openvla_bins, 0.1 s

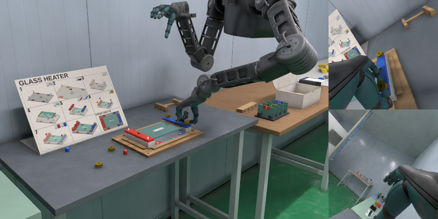R -7 -351 1376, -32 87 -38, -31 -48 -82, 96, tips 15 -12 123, 21 106 124, 4 106 125, -13 107 122. L 96 62 1398, 0 95 31, 83 17 -53, 9, tips 20 -30 106, 18 -64 107, 6 -44 67, -10 -40 59. Base. Camera 546, 0 -95 -31

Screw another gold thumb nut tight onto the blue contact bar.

128 128 128 128 128 128 255 128 128 128 128 128 128 128 128 128 128 128 128 128 128 128 127 150 136 0 128 128 128 128 128 128 128 128 127 128 128 128 128 128 128
